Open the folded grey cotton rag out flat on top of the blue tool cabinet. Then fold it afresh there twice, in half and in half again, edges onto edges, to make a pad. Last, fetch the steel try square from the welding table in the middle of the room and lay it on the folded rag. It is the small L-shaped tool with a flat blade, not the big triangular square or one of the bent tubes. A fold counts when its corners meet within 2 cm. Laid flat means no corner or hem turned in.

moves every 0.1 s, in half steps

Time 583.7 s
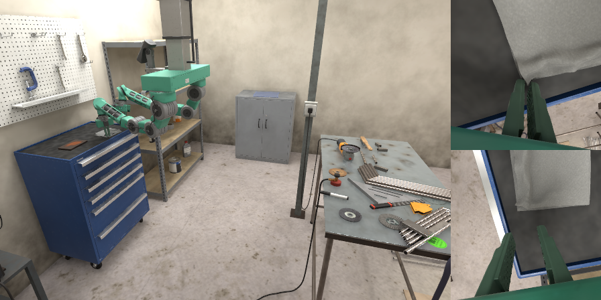C524 R296661745492596474405500531034e389631744 L282675705505600499581496559007e356634656

L508466486
hold
L501500499
hold
hold
R510488504499512501500 L485488464500486503508
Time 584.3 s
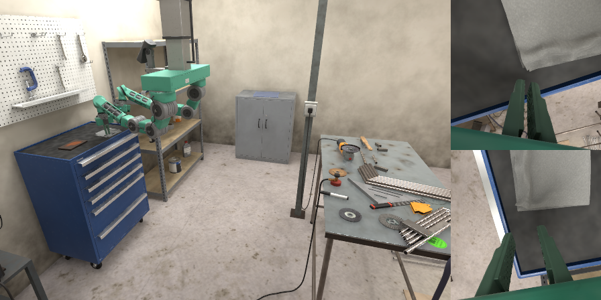C524 R296661745492596474405500531034e389631744 L283671703505600499581496559007e357633655

R520476508497524503500 L470476427500472503517
R524470509496532504500 L463472403500464503500
R524474509496532501503 L463472400500462503524
R524472512496532501500 L461472405500464503500
R524470512496532501500 L463470406500464503517
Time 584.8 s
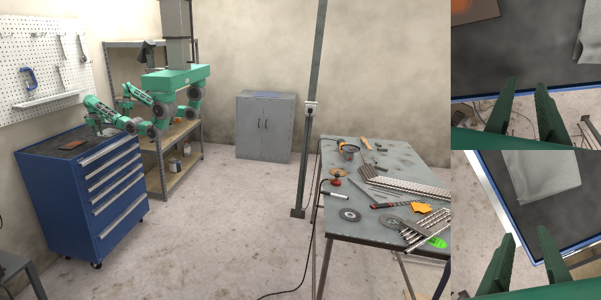C524 R301655748483595474415499553034e395635745 L275664682503600501561498579032e355633645

R524472509497532503500 L463472406500464503500
R524472509497532503500 L463472403499462504511
R524472512497532503500 L463472403499462504500
R524470512496530501500 L461470405499464504512
R524472512496530501500 L461470405500464503500
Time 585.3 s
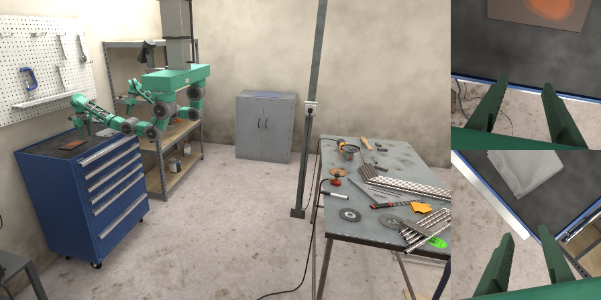C524 R307647751473594478434499575037e401639745 L266657658499600501532499595054e351630636

R524472512496532501503 L461472402500462503513
R524472512497532503500 L463472403500462503500
R524472512499530501500 L466474412499466504500
R514482508499518501500 L478484442499478501500
L490494476
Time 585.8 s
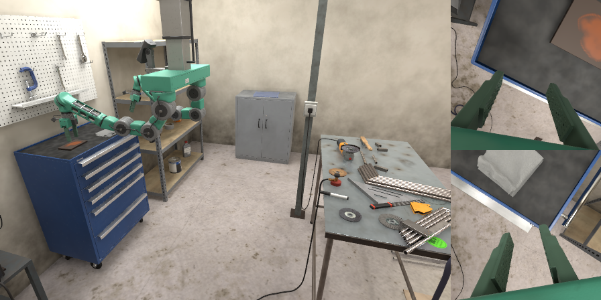C524 R313640753466593483454500589040e405641744 L258651635497600501504500600067e346627627

R501500501 L499500499
hold
hold
hold
hold
hold
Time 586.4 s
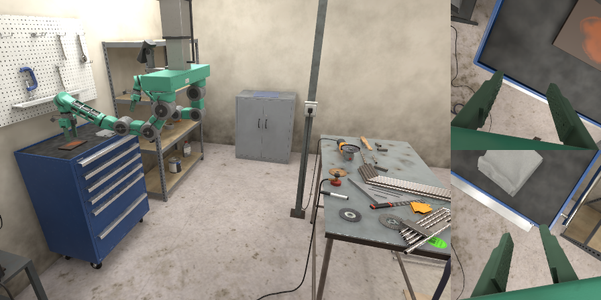C524 R313640753466593483454500589040e405641745 L258651635497600500503500600067e345626627

B499502503
B498504507
B497508513
B496511519
B494514524
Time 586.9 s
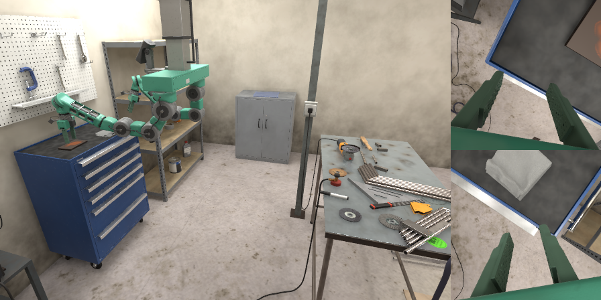C524 R311640746467593482451500587040e403641740 L259651626497600500500500600067e347626621

B493517529
B492520535
B490523540
B489526545
B488528549
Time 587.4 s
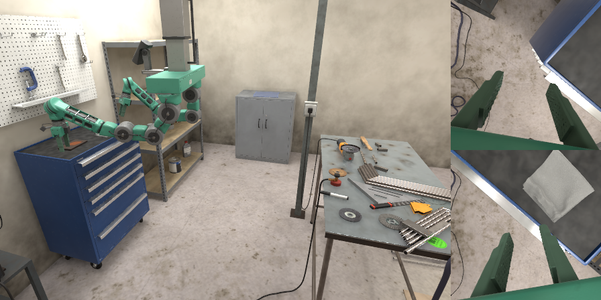C524 R304640718470593477440500580040e397641725 L269651592497600500486500599067e357626599

R500500500500502500500 B486531554
B485533557
B484535562
B483537566
B482539569
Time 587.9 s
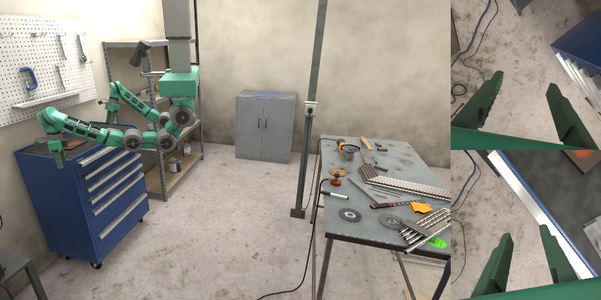C524 R301640675475593472426500567040e390641697 L292651545497600499467500594067e380626566

B481542572
B479544576
B479545578
B478545581
B477546583
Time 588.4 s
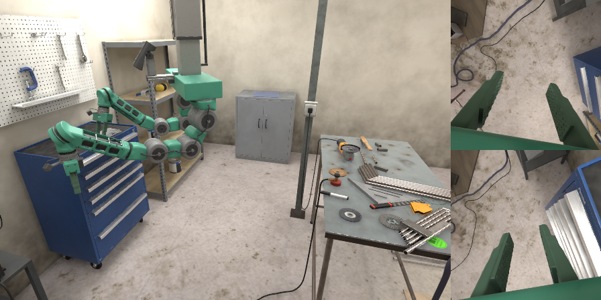C524 R313640609485593466409500541040e391641661 L344651483497600498440500580067e418626531

B477547584
B477549586
B477550587
B476550588
B476549588
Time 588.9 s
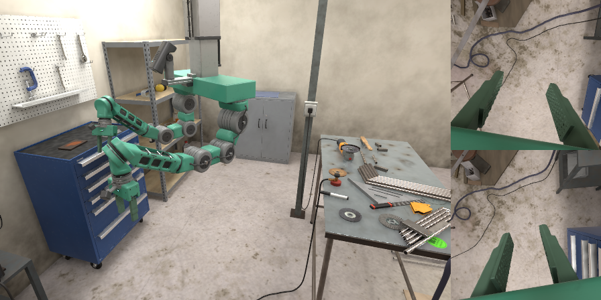C524 R347640548496593463401500510040e405641622 L416651438498600498418500557067e471626508

B476549587
B476549586
B477549586
B477548586
B477547584
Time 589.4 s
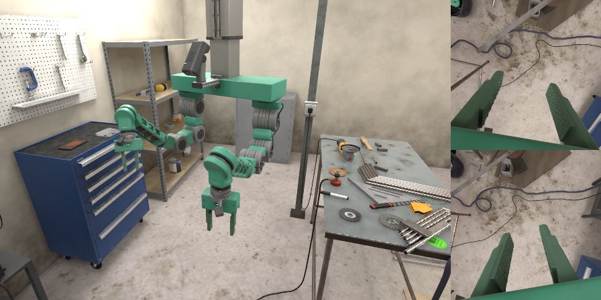C524 R393640505507593463402500481040e430641589 L491651420499600497405500531067e529626502

B477546582
B478545580
B480544577
B480543576
B481541573
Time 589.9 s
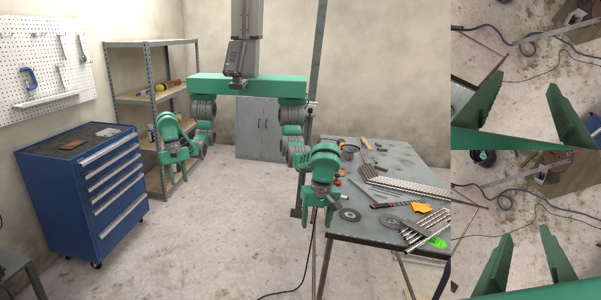C524 R457640475519593468413500450040e461641568 L577651425500600497400499499067e581626514

B482539569
B483537564
B484535560
B486533557
B487530553
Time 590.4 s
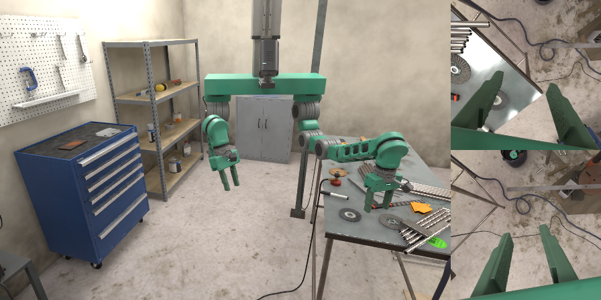C524 R503640467525593472426500433040e490641558 L632651445500600497403500477067e619626533

B488527548
B489525543
B490522539
B492519534
B494516528
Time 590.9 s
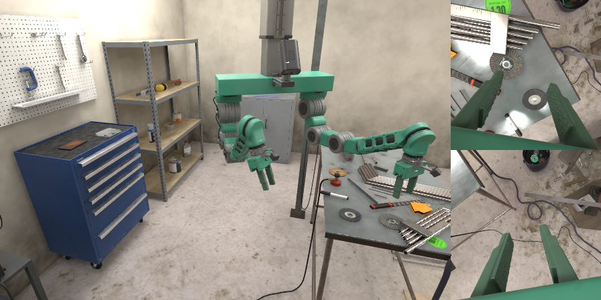C524 R542641468530593477439500421040e509641555 L672651469501600497408500460067e641626551

B495513522
B496510517
B497507512
B498504506
hold
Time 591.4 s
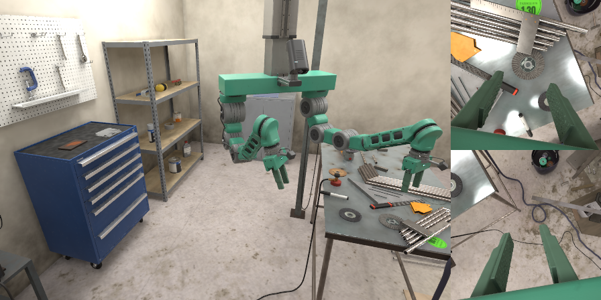C524 R554640469531593479444500417040e517641555 L684651478501600497411500455067e649626559

hold
hold
hold
hold
L514538480
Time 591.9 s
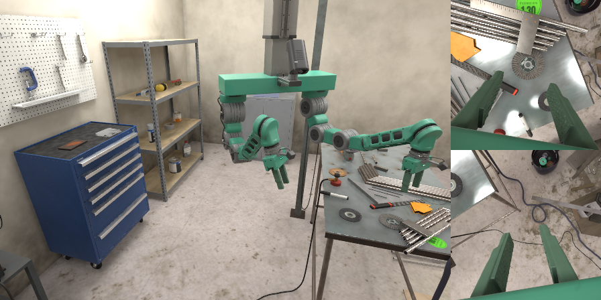C524 R554640469531593479444500417040e517641555 L684651478501600497411500455067e649626559

L527578460500498500497e515522478
L534602450e515514478
L537596447499498499496
L536598448499498499500
L534590450
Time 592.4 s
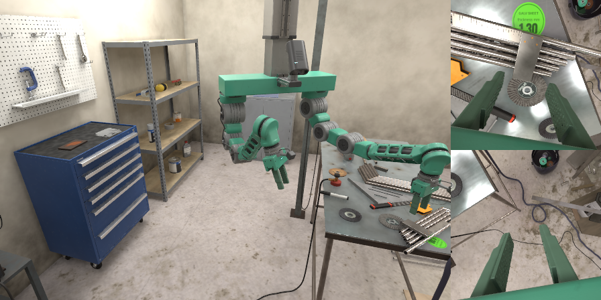C524 R554641469531593479444500417040e517641555 L692673467501600498411500454063e653628552

L521560467496498499500
L510526487
hold
hold
hold
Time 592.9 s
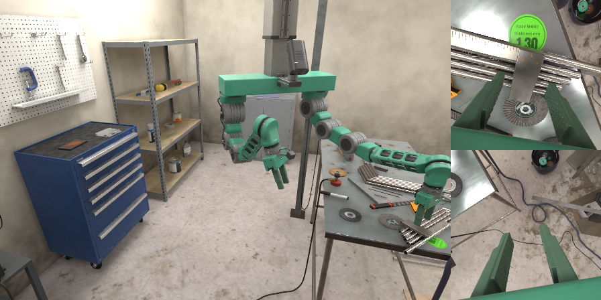C524 R554640469531593479444500417040e517641555 L695681463502600497412500453063e654627550

hold
hold
L500520500
L501538499500500500497
L500546500
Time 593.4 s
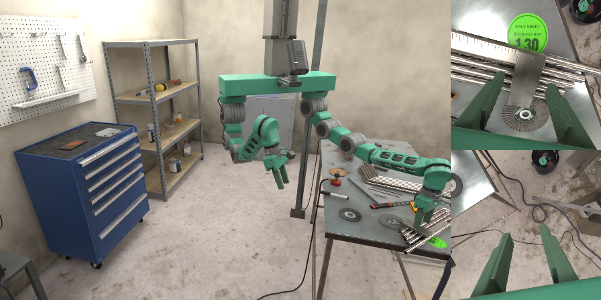C524 R554640469531593479444500417040e517641555 L695686463502600497412500453063e654628550

L500536500
L500526500
L500520500
L500514500
L500512500
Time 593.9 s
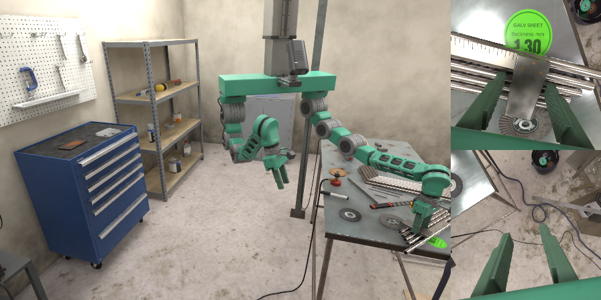C524 R554640469531593479444500417040e517641555 L695691462502600497412500453060e654630550

L500508500
hold
hold
L500500500500500500481
L500502500
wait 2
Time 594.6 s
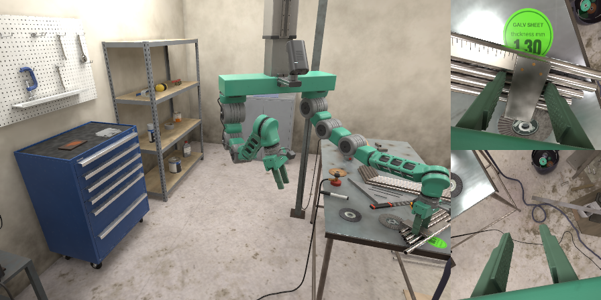C524 R554640469531593479444500417040e517641555 L695692462502600497412500453058e654630550

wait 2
L500500500
hold
L500500500500500500490
L500502500500500500490
L500504500500500500490
hold
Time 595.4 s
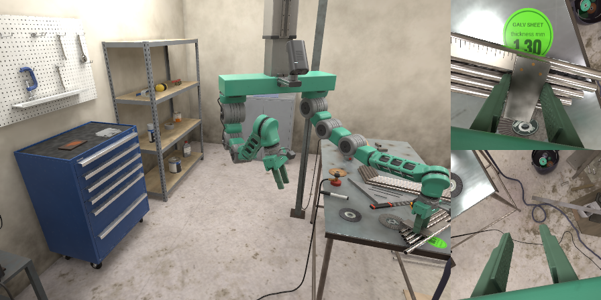C524 R554640469531593479444500417040e517641555 L695692462502600497412500453044e654630550

hold
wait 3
L500498500
L500492500
L500484500
L501476499
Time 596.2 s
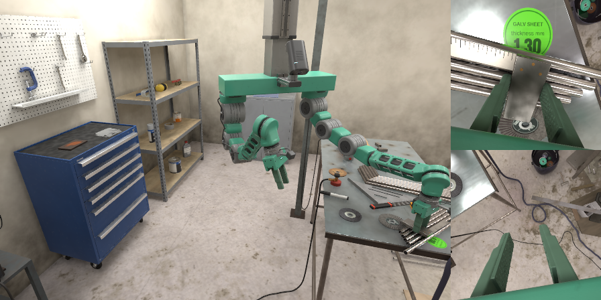C524 R554641469531593479444500417040e517641555 L695691463502600497412500453044e654630550

L501466499
L501456499
L499442499
L491438497
L467438494500502500500
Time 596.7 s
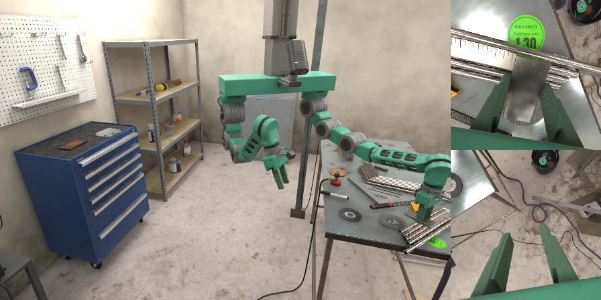C524 R554640469531593479444500417040e517641555 L694678462502600496412500453044e654628550

L439446491500506500500
L412458488500508500500
L396470487501508501500
L392476485503508500500
L391476484501508499500
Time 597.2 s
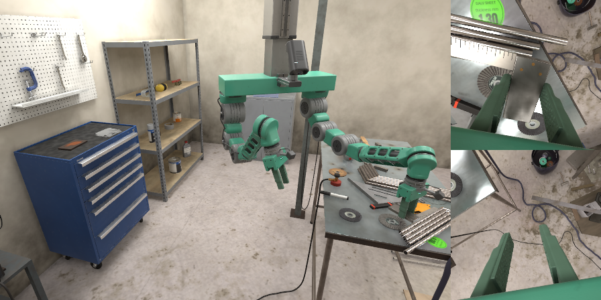C524 R554640469531593479444500417040e517641555 L673670459502600497409500458044e645629549

L391476484500510500500
L389476485501510501500
L392474485501508501500
L391474484500508500500
L391476484500508500500
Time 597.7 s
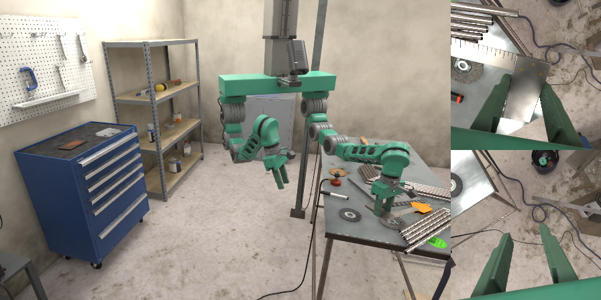C524 R554640469531593479444500417040e517641555 L643664455502600497406500466044e633628547

L395478485500508500500
L432484490500506500500
L473492496
hold
hold
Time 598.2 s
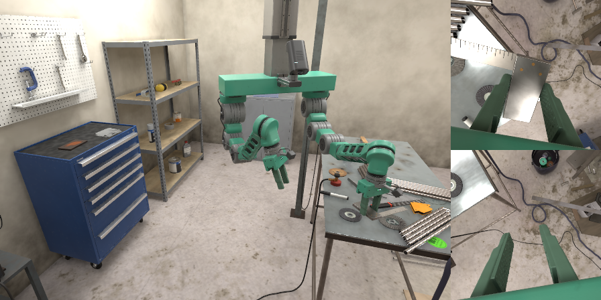C524 R554641469531593479444500417040e517641555 L631662453501600497405500469044e626626545

hold
B500499499
B501498496
B503495491
B504492485
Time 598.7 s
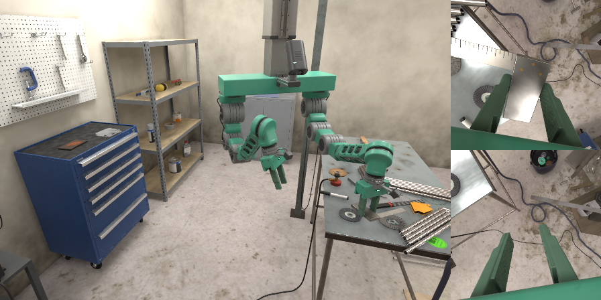C524 R551641469531593479443500418040e515641554 L629662452501600497404500470044e625626544

B505489480
B507487475
B508485471
B509482466
B510479462
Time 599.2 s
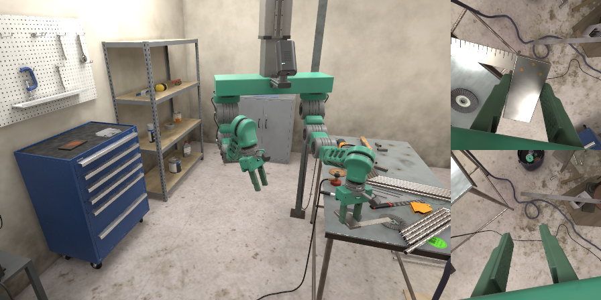C524 R528640466528593475434500425040e504641555 L604662440501600497402500481044e612626533

B511477457
B512475453
B514472448
B515470444
B515468440
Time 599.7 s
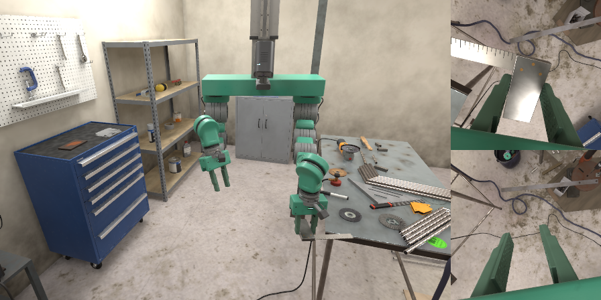C524 R489640466523593470421500439040e483641558 L558662426500600497400500500044e585626517

B515466438
B516464434
B517463430
B518461427
B519459424
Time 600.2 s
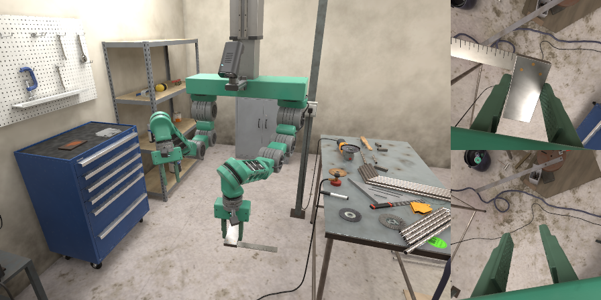C524 R443640477516593466409500458040e455641569 L501662422500600497403501523044e544626504

B519458423
B520456420
B520455418
B520454416
B520453414
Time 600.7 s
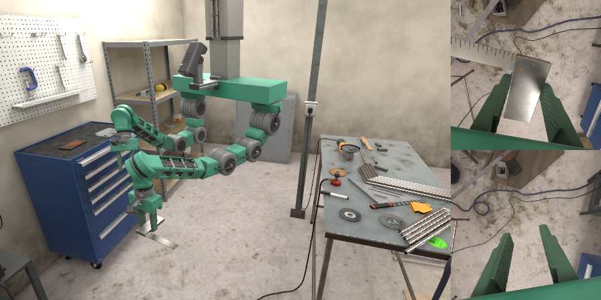C524 R387640506505593462401500487040e427641590 L427661437499600497414501551044e492626502

B521454414
B521453413
B521452412
B521451411
B521452412
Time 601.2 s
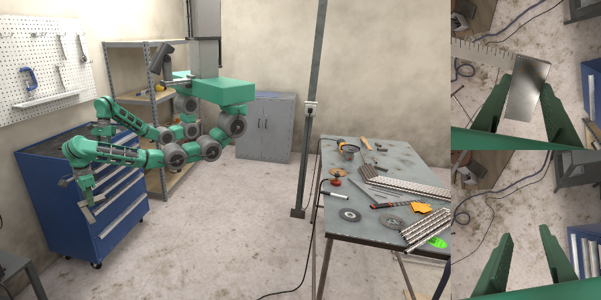C524 R340640554493593463402500520040e405641621 L355661476498600498435500576044e439626517

B521452411
B521452413
B521452413
B521453414
B520454415
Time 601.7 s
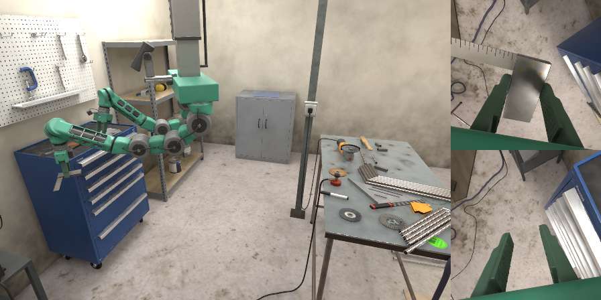C524 R310640622480593468415500553040e394641658 L297662543497600498465501594044e393626548

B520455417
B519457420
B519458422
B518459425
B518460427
